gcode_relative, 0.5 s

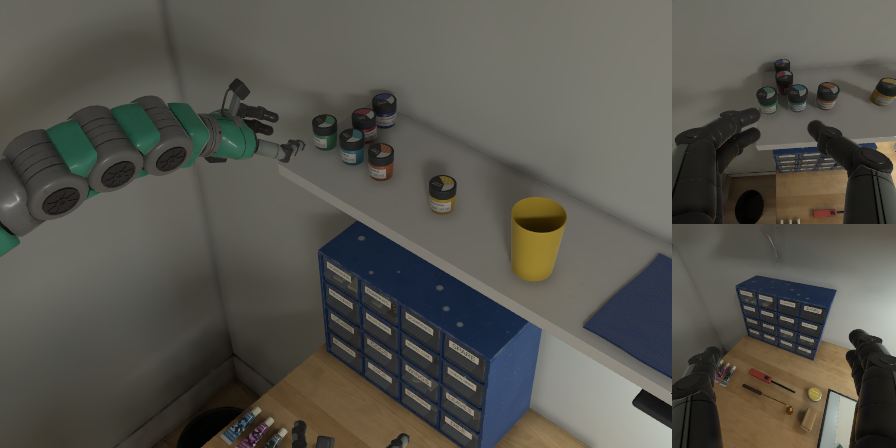R 526 -231 1168, 82 43 -36, 48 -87 6, 126, tips 0 -75 146, 12 74 147, -12 74 147. L 725 103 1415, 87 2 -48, -3 -99 -10, 48, tips 0 33 146, 12 -32 146, -12 -32 146. Camera 69 -754 2204, 49 56 -67, 72 -69 -5

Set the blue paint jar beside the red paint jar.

T2 G91 G1 X-17.2 Y-0.4 Z0.9 A-0.6 B0.1 C0.4 S48.9
